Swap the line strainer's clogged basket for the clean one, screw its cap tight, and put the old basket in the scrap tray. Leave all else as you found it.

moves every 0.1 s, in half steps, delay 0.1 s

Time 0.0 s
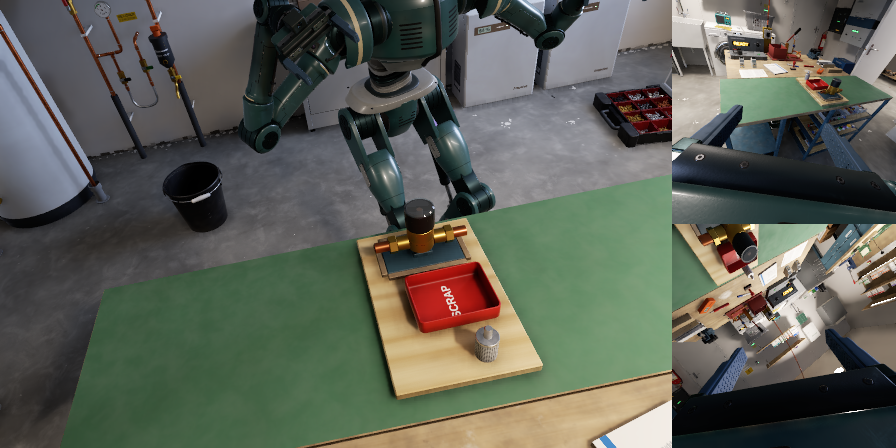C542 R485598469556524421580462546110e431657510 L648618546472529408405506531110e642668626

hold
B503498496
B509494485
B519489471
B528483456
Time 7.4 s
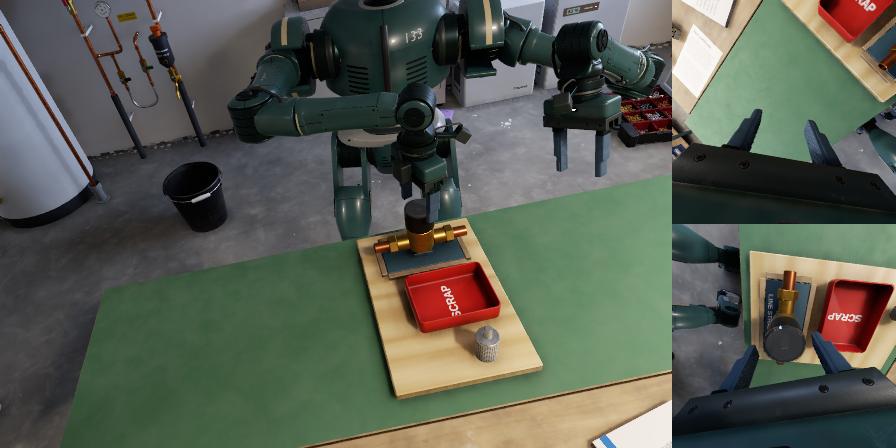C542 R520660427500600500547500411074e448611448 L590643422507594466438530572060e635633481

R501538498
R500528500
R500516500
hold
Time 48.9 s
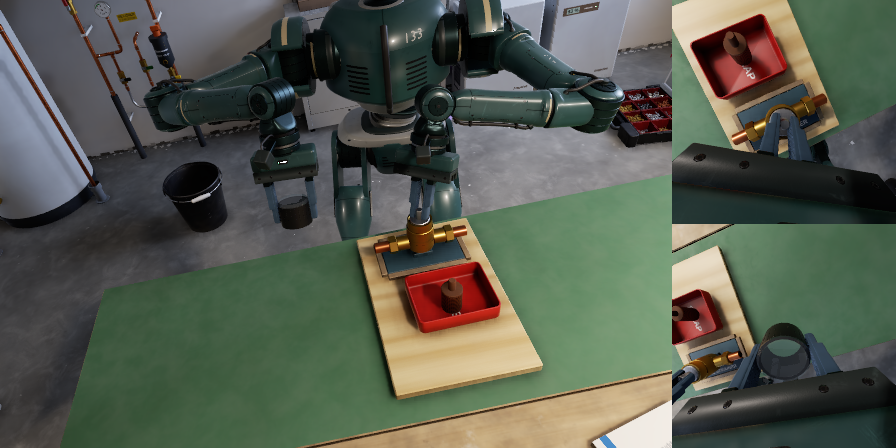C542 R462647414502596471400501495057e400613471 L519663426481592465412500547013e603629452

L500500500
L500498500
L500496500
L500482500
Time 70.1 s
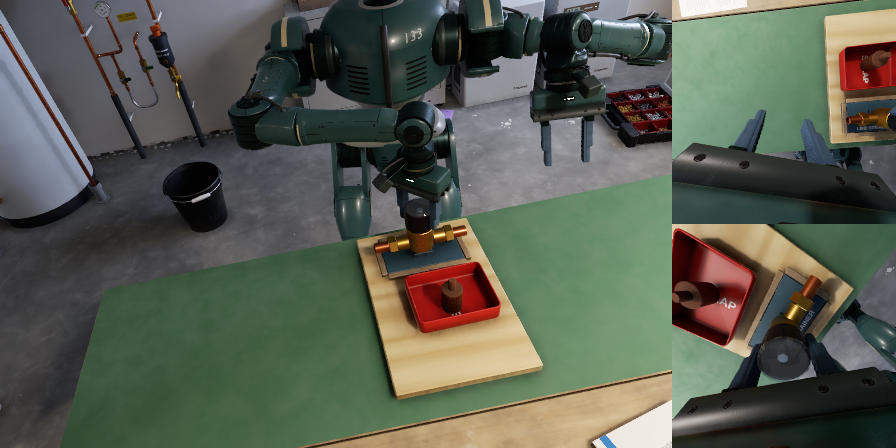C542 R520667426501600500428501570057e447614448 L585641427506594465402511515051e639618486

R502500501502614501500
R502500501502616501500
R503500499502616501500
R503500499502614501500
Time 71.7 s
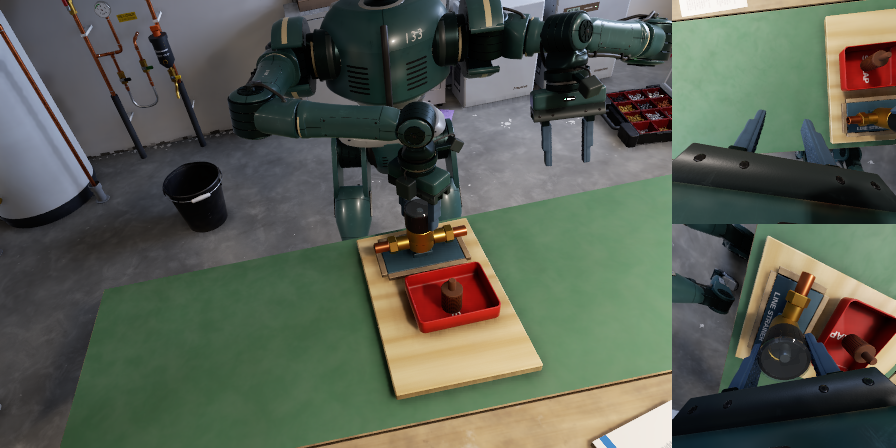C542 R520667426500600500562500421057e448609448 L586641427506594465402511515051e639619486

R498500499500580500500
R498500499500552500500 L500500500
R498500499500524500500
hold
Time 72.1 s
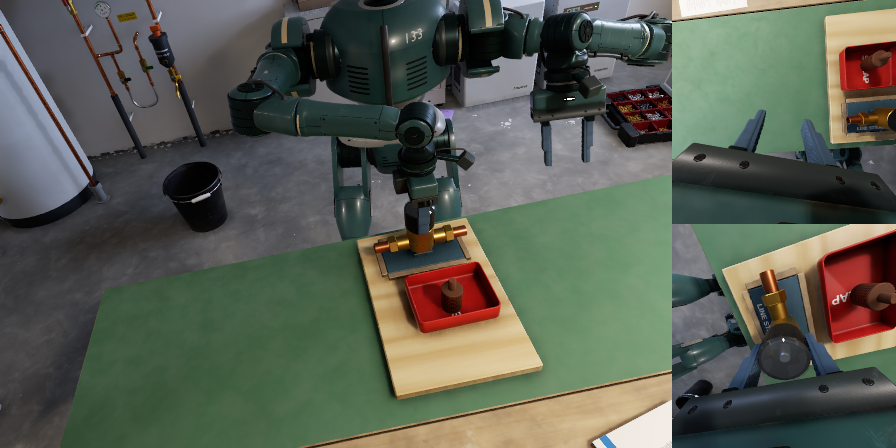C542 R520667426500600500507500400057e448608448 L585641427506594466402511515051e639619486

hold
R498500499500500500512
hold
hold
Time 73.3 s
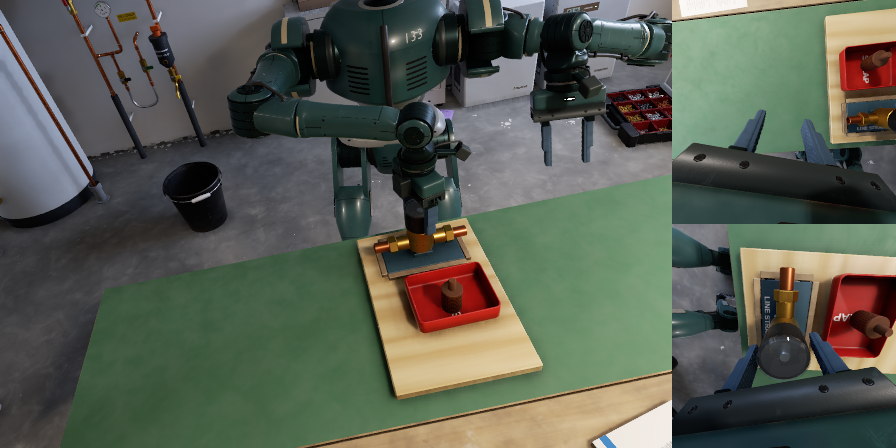C542 R520667426500600500550500414069e448609448 L585641427506594466402511515051e639619486

R501500498498390499500
R502500501498388499500
R501500503500388500500
R500500500500390500500
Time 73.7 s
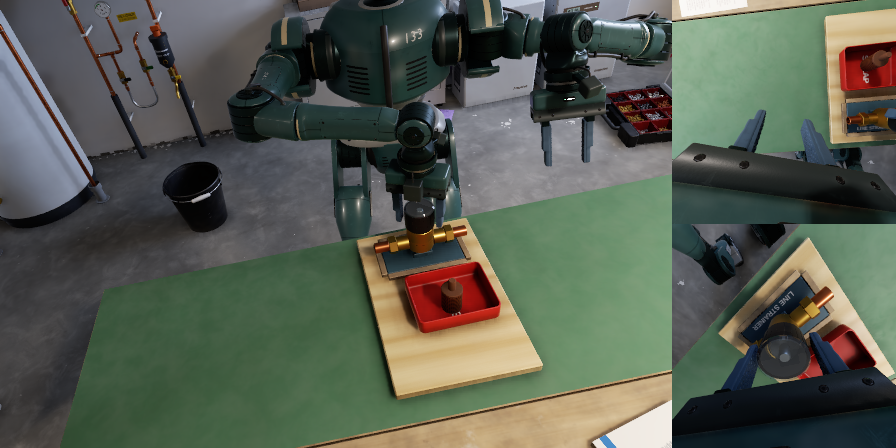C542 R520667426500600500597500475069e448611448 L585641427506594466402511515051e639619486

R500500500500392500500
R500500500500392500500
R500500500500390500500
R500500500500394500500
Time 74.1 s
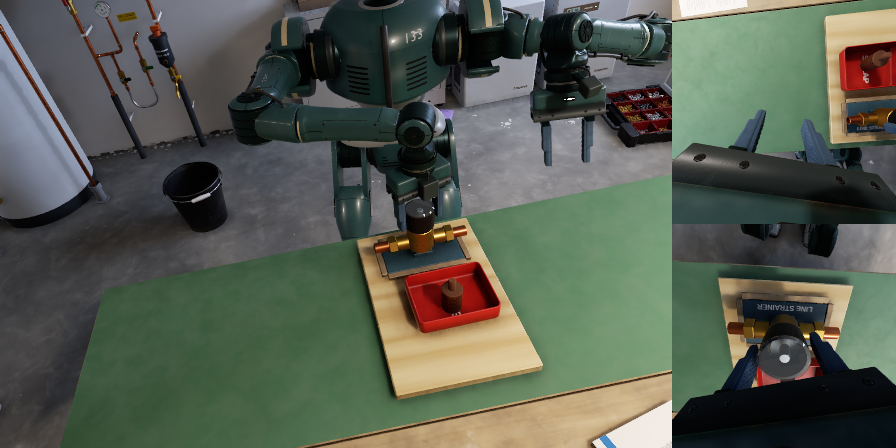C542 R520667426500600500591500542069e448612448 L585641427506594466402511515051e639619486

R500500500501412498500
R500500500501436498500
R500500500500464500500
hold
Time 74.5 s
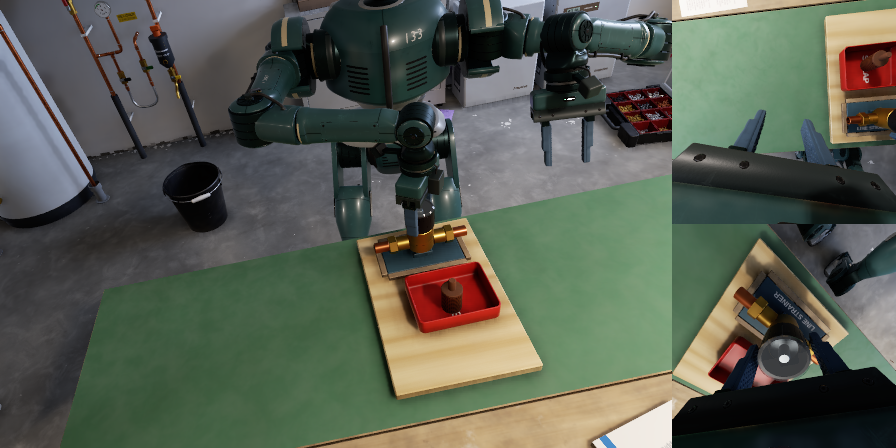C542 R520667426501600500540499592069e447613448 L585641427506594466402511515051e639619486

hold
hold
R500500500500500500476
hold
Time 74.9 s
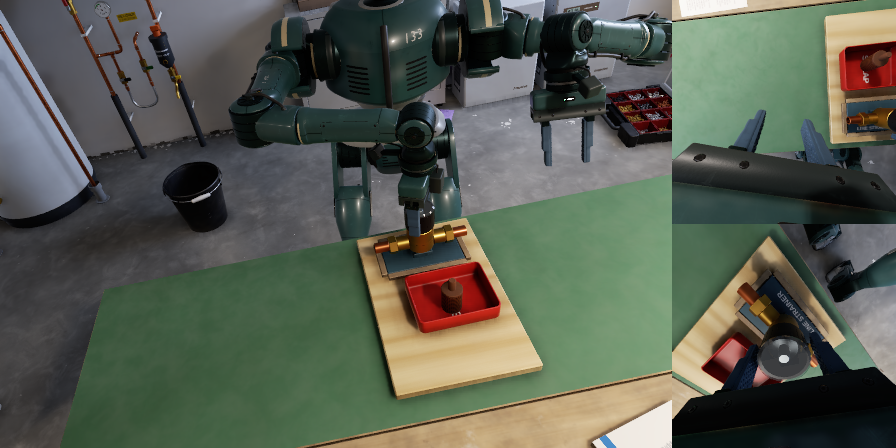C542 R520667426500600500534500594069e448613448 L585641427506594466402511515051e639619486

hold
hold
hold
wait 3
R500500500498512499500
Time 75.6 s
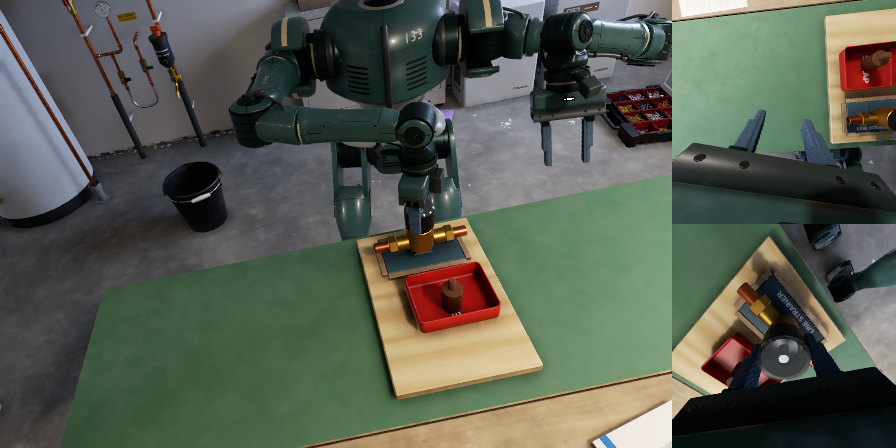C542 R520667426500600500534500594057e448613448 L585641427506594466402511515051e639619486

R500500500500532500500
R500500500500558500500
R500500500500582500500
R498500499500598500500
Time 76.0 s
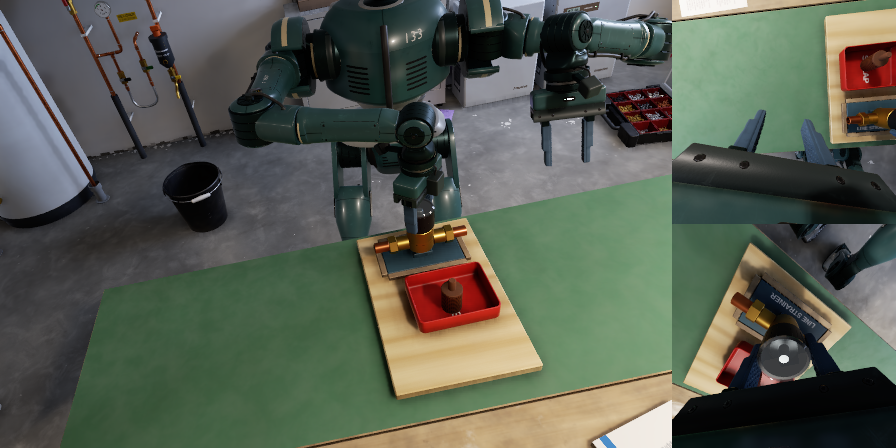C542 R520667426500600500554500584057e448613448 L585641427506594466402511515051e639619486

R498500499500604500500e497490501
R498500499500604500500
R498500499500604500500
R498500499500604500500
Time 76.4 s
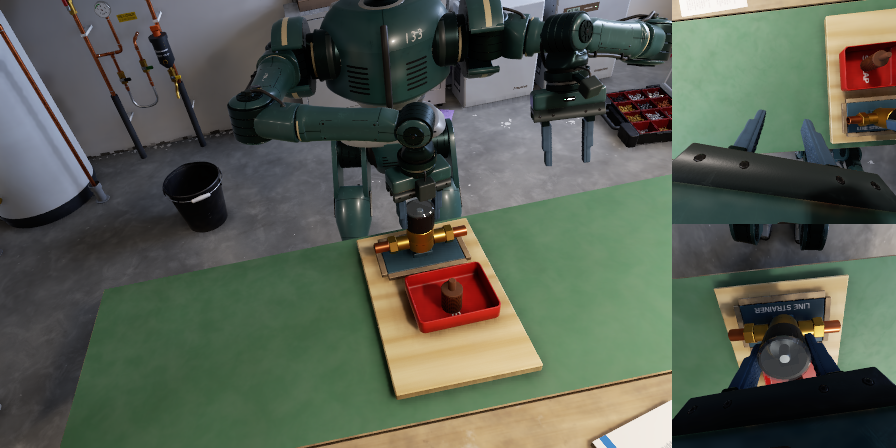C542 R520667426501600500596499528057e447612448 L586641427506594466402511515051e639619486

R498500499500606500500
R498500499500594500500
R498500499502580501500
R498500499502564501500
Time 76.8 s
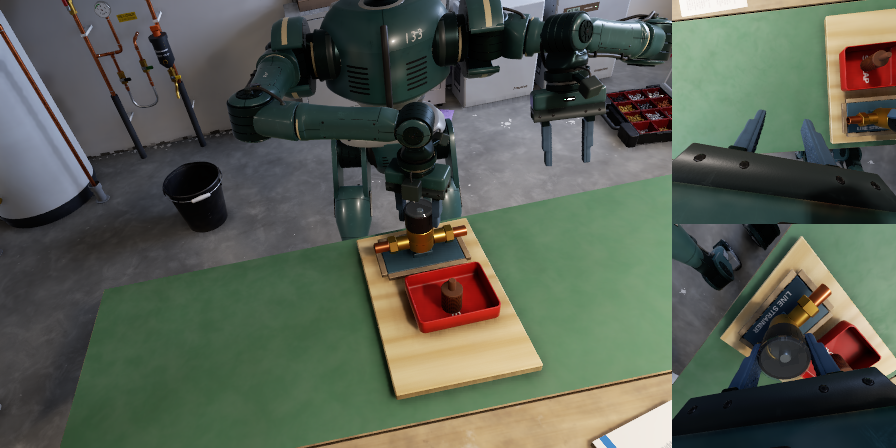C542 R520667426501600500588499453057e447611448 L586641427506594466402511515051e639619486

R498500499502554501500
R498500499502546501500
R497502497500544500500
R497502497499534502500
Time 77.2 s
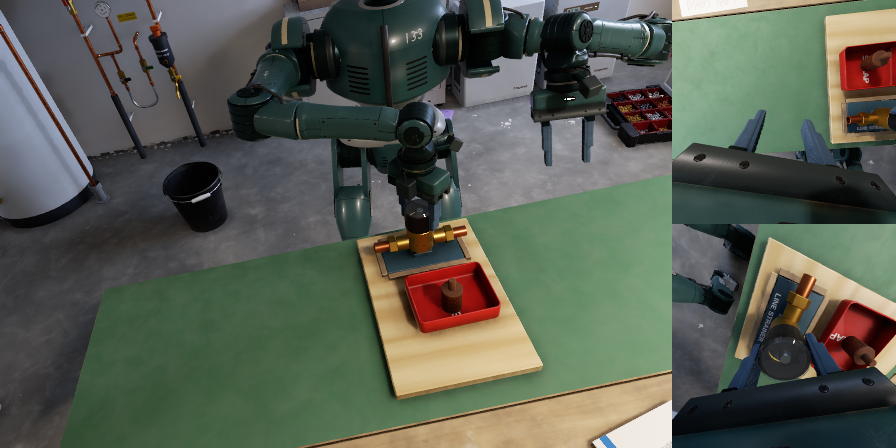C542 R520667427501600500568500427058e447610448 L586641427506594465402511515051e639619486

hold
hold
hold
R498502499500502500528
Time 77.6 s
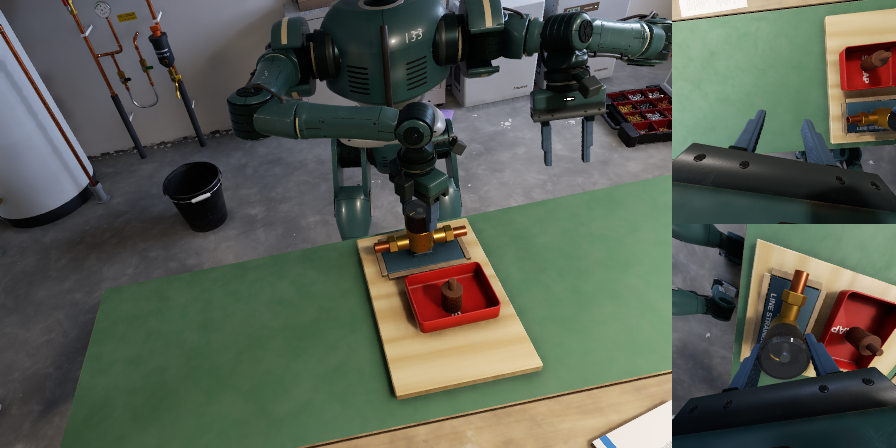C542 R520667426500600500561500420057e447610448 L585641427506594465402511515051e639619486

R498502499500500500500
hold
R502496501
R502486501
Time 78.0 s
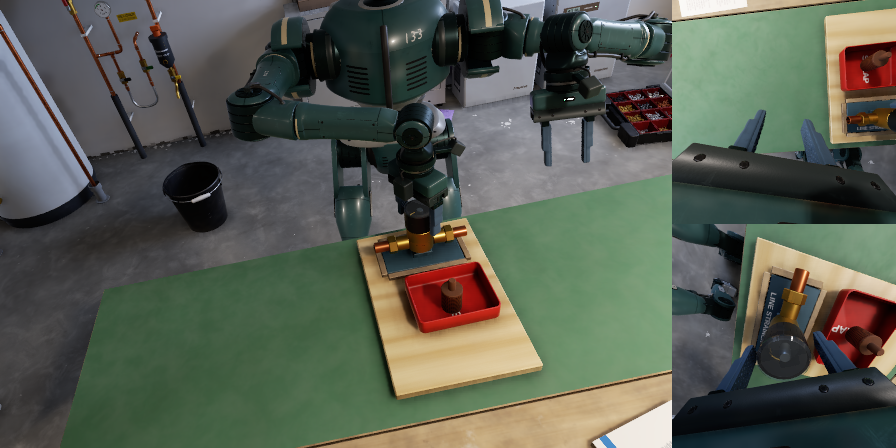C542 R519667426500600500561500421083e447610448 L585641427506594466402511515051e639619486

R502474501
R500452500
R497432501
R483422507496494499500
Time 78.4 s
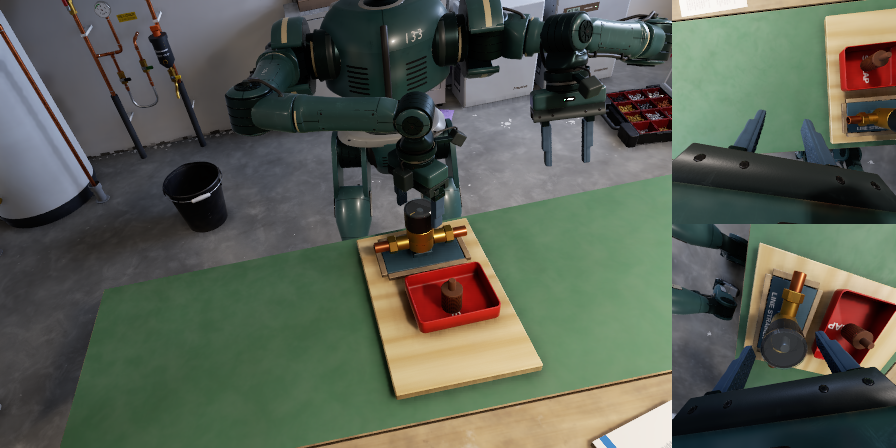C542 R520660426501600500561500420085e447607448 L585641427506594466402511515051e639619486

R463430515491488497500
R440446526485482495500
R427462534480476495500
R420472535479474495500
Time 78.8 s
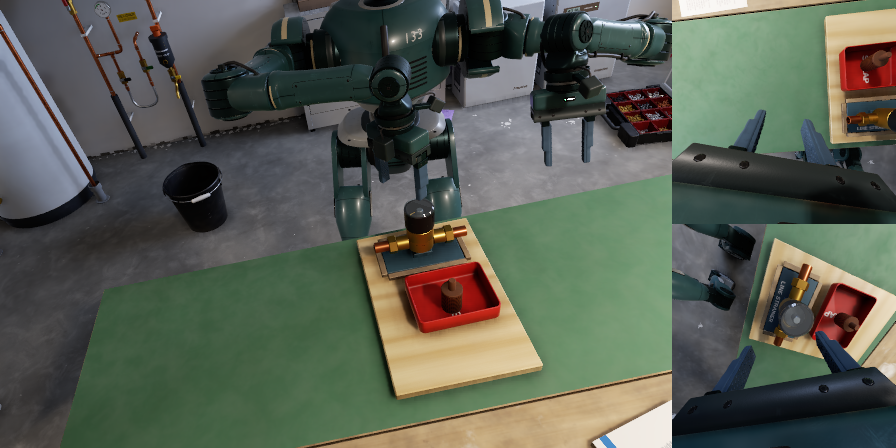C542 R510647430504600492568491427085e438600451 L586641427506594466402511515051e639619486

R420476535479474495500e401488546
R424476535480476497500
R431478533481478500500
R450482523485484499500
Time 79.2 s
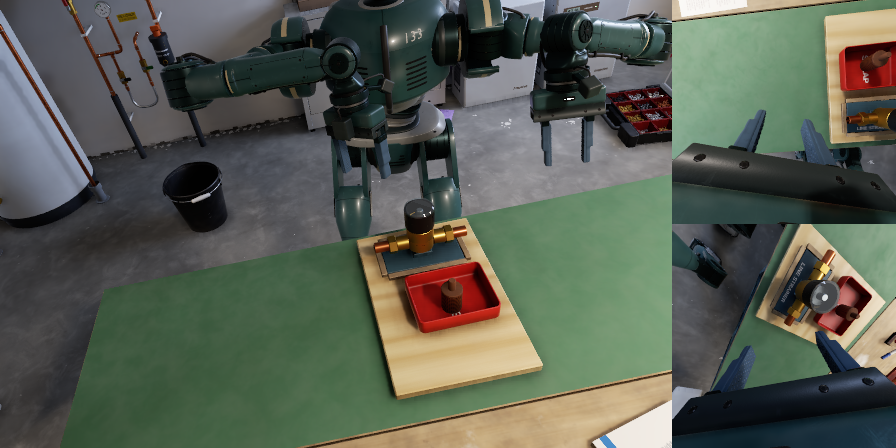C542 R494641438509597477579479443085e418598460 L585641427506594466402511515051e639619486

R468490514492490499500
R487496508
hold
R500500500
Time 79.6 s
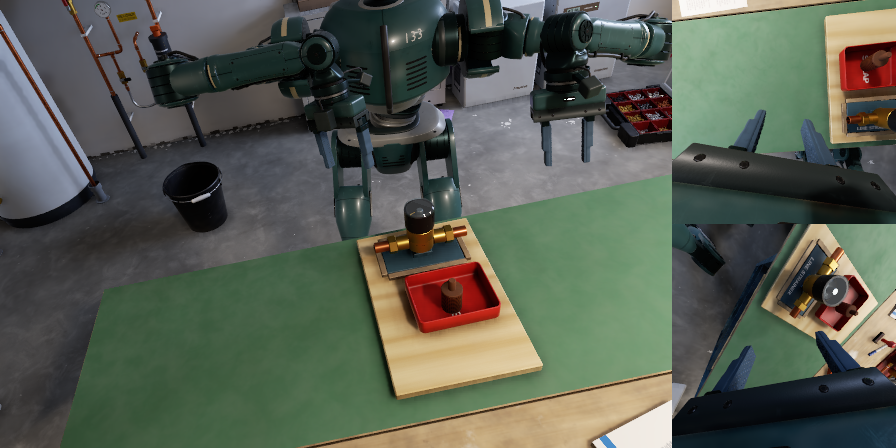C542 R488639440511595472583475449085e408598467 L585641427506594466402511515051e639619486

hold
hold
hold
hold
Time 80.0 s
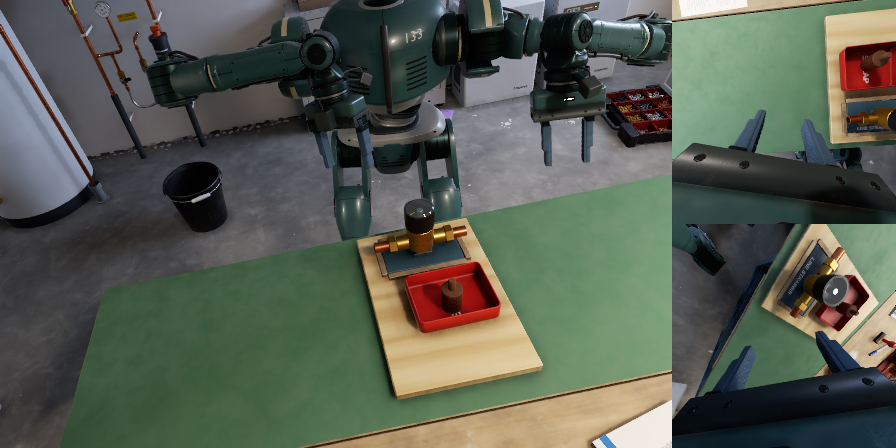C542 R488639440511595473583476449085e409598467 L585641427506594466402511515051e639619486

hold
hold
hold
hold
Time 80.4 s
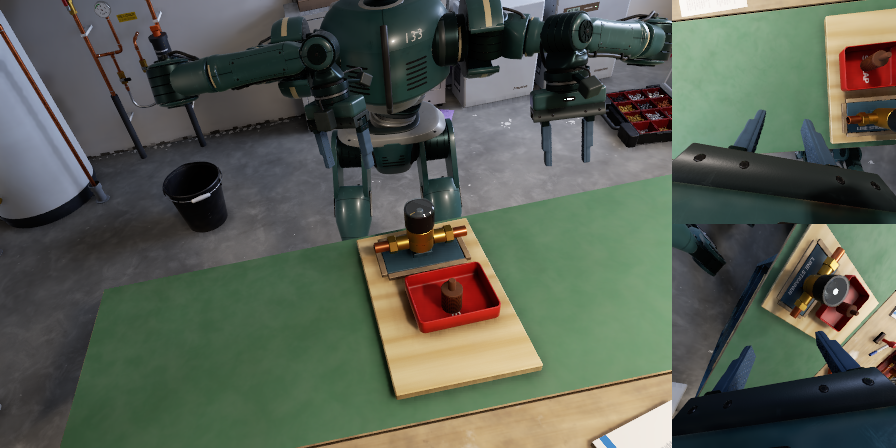C542 R488639440511596473583476449085e409598466 L585641427506594466402511515051e639619486

done
